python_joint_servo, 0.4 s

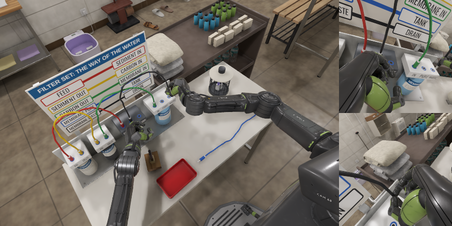R joints 78 12 -71 79 11 -85 143, 699 -35 227, 77 38 -51, 44 -90 0, 0, tips 17 35 107, 19 50 109, 7 45 62, -10 43 56, -22 42 51. L joints 84 57 -85 98 80 -24 77, 600 145 203, 16 -84 -51, -98 -18 -1, 8, tips 18 -30 106, 18 -64 108, 6 -43 74, -10 -40 66, -22 -39 59. Torso joints 355. Base. Camera 151 310 947, 49 -30 -82, -61 -79 -7
right.servo_j([1.357, 0.212, -1.238, 1.385, 0.194, -1.489, 2.502])
right.gripper.move(0.000)
right.move_thumb(0.017, 0.035, 0.107)
right.move_index(0.019, 0.050, 0.109)
right.move_middle(0.007, 0.045, 0.062)
right.move_ring(-0.010, 0.043, 0.056)
right.move_little(-0.022, 0.042, 0.051)
left.servo_j([1.457, 0.992, -1.486, 1.712, 1.400, -0.420, 1.335])
left.gripper.move(0.008)
left.move_thumb(0.018, -0.030, 0.106)
left.move_index(0.018, -0.064, 0.108)
left.move_middle(0.006, -0.043, 0.074)
left.move_ring(-0.010, -0.040, 0.066)
left.move_little(-0.022, -0.039, 0.059)
torso.move(0.355)
base.move(0.000, 0.000, 0.000)

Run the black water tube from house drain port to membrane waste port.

right.servo_j([1.349, 0.204, -1.240, 1.372, 0.185, -1.480, 2.506])
right.move_thumb(0.019, 0.049, 0.100)
right.move_index(0.022, 0.037, 0.098)
left.move_thumb(0.017, -0.030, 0.106)
left.move_index(0.017, -0.064, 0.108)
left.move_middle(0.006, -0.044, 0.074)
left.move_ring(-0.010, -0.041, 0.065)
left.move_little(-0.021, -0.039, 0.059)
